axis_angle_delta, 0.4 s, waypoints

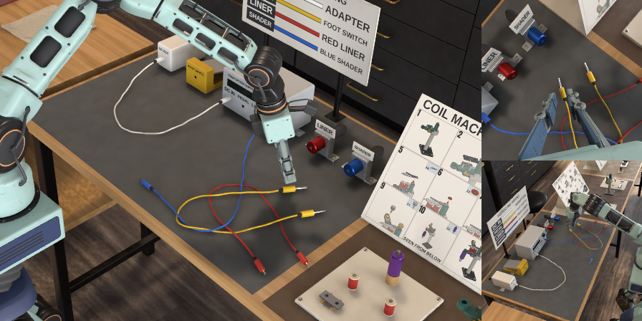R 582 -264 65, 21 -15 -97, -59 -81 0, 26. Base. Camera -510 -1113 1175, 58 53 -62, 70 -72 5

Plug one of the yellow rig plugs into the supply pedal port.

position: -0.1 -0.1 -4.3; rotation: -0.05 -0.10 0.99 3.7
base: 0.0 0.0 0.0
